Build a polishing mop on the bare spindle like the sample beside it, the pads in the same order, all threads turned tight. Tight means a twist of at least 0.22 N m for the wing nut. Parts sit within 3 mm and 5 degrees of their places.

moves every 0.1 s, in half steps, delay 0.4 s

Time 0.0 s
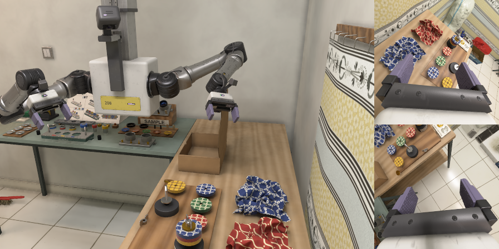C519 R387583503553576463438505422094e309589565 L537590531510555417405480476094e562542642

hold
R500494500 L500494500
R500480500e500482500 L500480500e500480500
R500462500e500462500 L500464500e500464500
R500452500e500452500 L501452498e499452502
R500454500e501456498 L500452500e497452501
R500456500e500458500 L500456500e500456500
R500470500e499466502 L500470500e505470498
Le505488498
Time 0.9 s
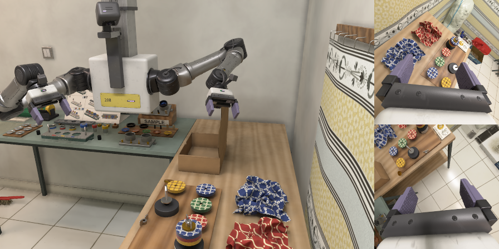C519 R387578503553576463438505422094e309585565 L537586531510555417405481476094e562538643

hold
hold
hold
hold
B500500502
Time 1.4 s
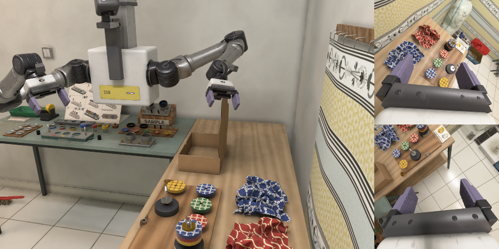C519 R387570503553577463438505422094e309576565 L537577531510555417405480476094e562529642

B500502509
B500505522
B500509536
B501512549
B501514559
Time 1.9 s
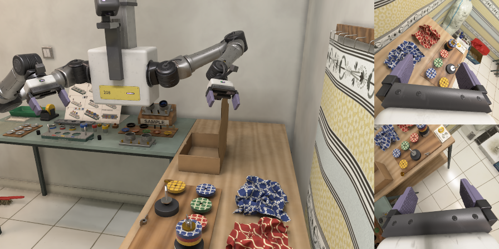C519 R387569503553576463438505422094e309576565 L537577531510555417405480476094e562529643

B502515567
B503517574
B504518577
B504518577
B505516574
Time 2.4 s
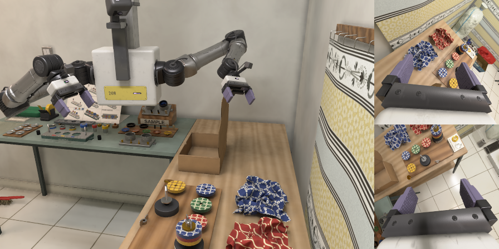C519 R415569498558576472452505413094e325576549 L558577550523555420410480460094e565529661

B506514568
B506513560
B506511551
B505508539
B503505525
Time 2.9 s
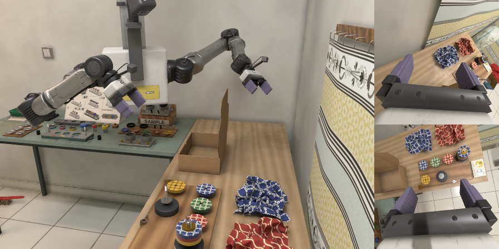C519 R459570498563577488475505403094e362576522 L584577584543555428423480439094e562529696

B501502511
hold
hold
hold
hold
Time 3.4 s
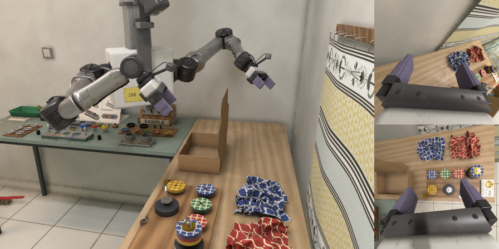C519 R488569502564577499492505400094e388576510 L597577609554555436435480427094e556529715

hold
hold
hold
R501500503
R507502508501496498500
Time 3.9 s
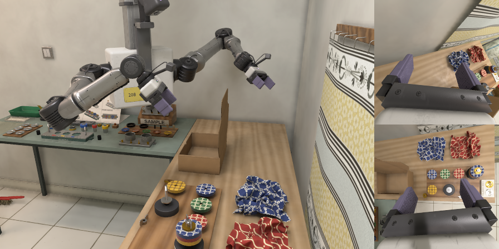C519 R488569502564576498492505400094e388576510 L597577609554555436435480427094e556529715

R514502518503490495500e500500500
R520504528505484489500e500500500
R524504537504478487500e500502500
R531504546506474483500e506506501
R537502556511472478500e506506501
R538502563512470475500e502506501
R537498570514470471500e506506501
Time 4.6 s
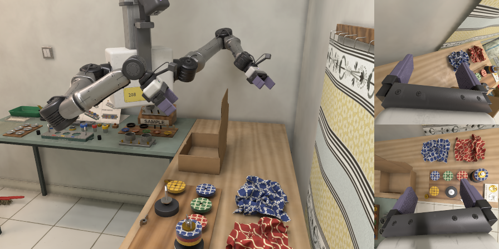C519 R490570506567574504499507400094e388576510 L597577609554555437435480427094e556529715

R538492572519472467500e506506501
R539490570522476464500e508510502
R537488565523480462500e508510502
R534486559526486461500e504510502
R532484549528494460500e504510502
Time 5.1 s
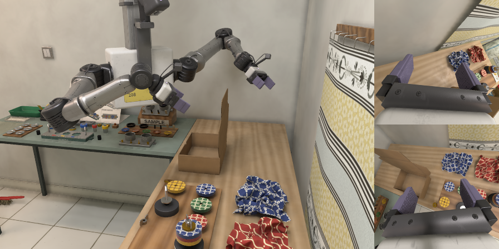C519 R499570521577558529526513404094e390578510 L597577609554555437435480427094e556529715

R532488536529504463500e504510502
R533496519529512468500e505512503
R534504503529522472500e505514503
R532518489529530481500e505512503
R529536477527538491500e504510502
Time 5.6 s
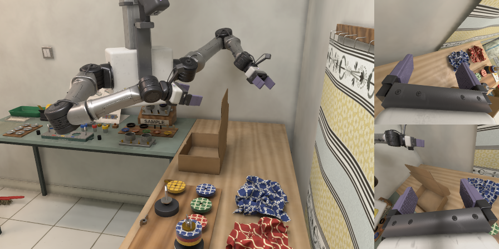C519 R508567536583525549545520413094e391580510 L597577609554555437435480427094e556529715

R525556468522544500500e505510503
R520574463517546511500e505512503
R511592459513548520500e505510503
R502608461510548529500e504510502
R489618463506544538500e504508502
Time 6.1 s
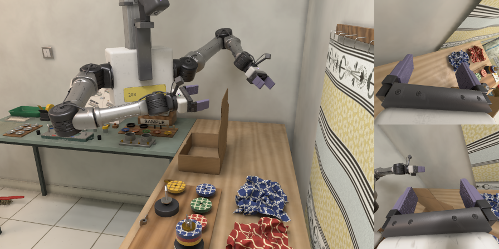C519 R518570537595491531532534412094e393583511 L597577609554555437435480427094e556529715

R477626469502540546500e508504502
R465626476499536551500e506502501
R453622486499530553500e505506503
R445616493496524554500e504506502
R441606498496518554500e504506502
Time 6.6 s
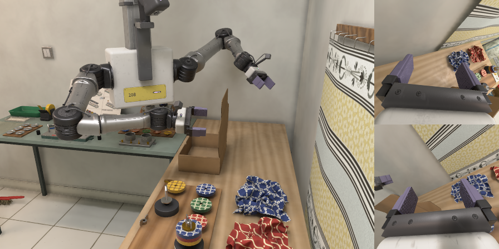C519 R519595527599510489486545412094e395586512 L597577609554555437435480427094e556529715

R441594502498514550500e506504501
R442580505497510547500e504502500
R445566507498508541500e504500500
R452552507498506535500e504502502
R461540507499502529500e502502501
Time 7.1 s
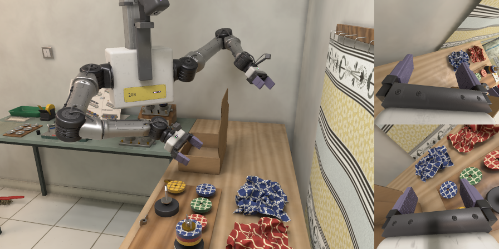C519 R507627524578552465447526419094e395588512 L597577609554555437435480427094e556529715

R471528506499500520500e502502501
R483514503499502511500
R493504501
hold
hold
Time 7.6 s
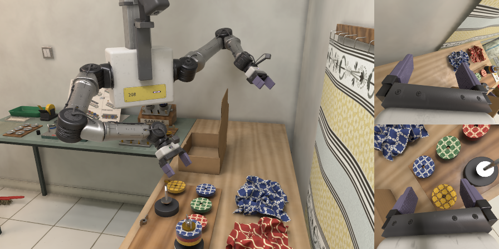C519 R493643526553574460436504423094e396589513 L597577609554555437435480427094e556529715

R498520499
R497542496499498502500
R495558497
R496558498
R498552499
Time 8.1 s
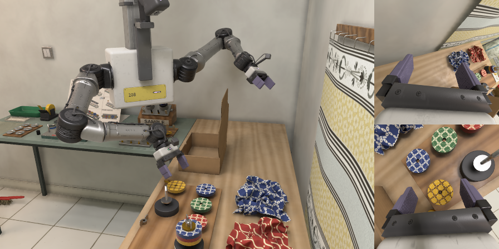C519 R491646526549577459436500423094e396589513 L597577609554555437435480427094e556529715

R500540500
R500520500
R498506499
hold
R500500500500500500479
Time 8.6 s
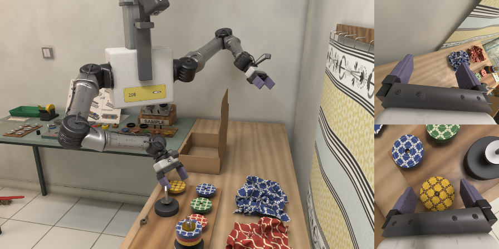C519 R490660525549577459436499423094e396596515 L597577609554555437435480427094e556529715

hold
hold
hold
hold
hold
hold
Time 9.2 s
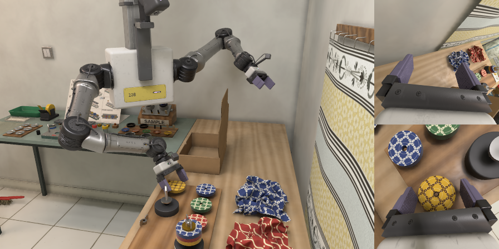C519 R490661526549577459436499423094e396598516 L597577609554555437435480427094e556529715

R498500499500500500493
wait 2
R498478499
R499454497
R496428485500502500500
R496414471500504500500
R491406455500506500500
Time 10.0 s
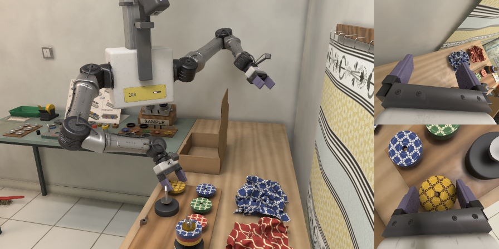C519 R490661526549577459436500423079e396598516 L597577609554555437435480427094e556529715

R488412443500508500500
R484434432500508500500
R482456424500506500500
R482478415500506500500
R480492414500506500500
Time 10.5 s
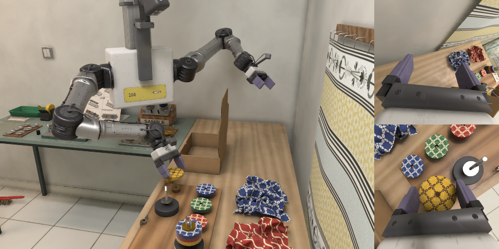C519 R489640518548577457434499425079e393585512 L597577609554555436435480427094e556529715

R482502427
R486506446501502498500
R493516470500502500500
R497524487
R501518498
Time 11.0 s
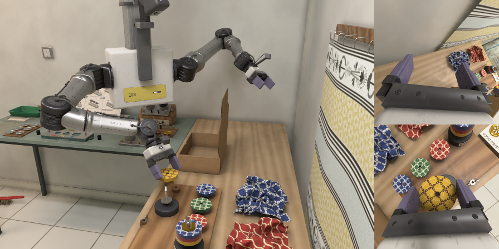C519 R484632498545577455430500429079e385576510 L597577609554555436435480427094e556529715

hold
hold
R499500502
R497504505
R495506506
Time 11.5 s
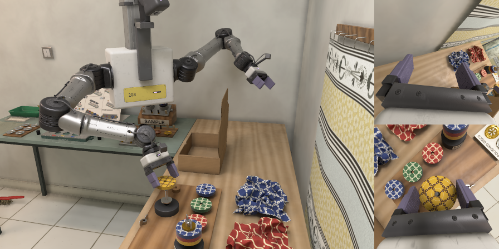C519 R483636492545577455429500430079e384577510 L597577609554555437435480427094e556529715

R494508504
R496510503
R499512502
R502512501
R500514500
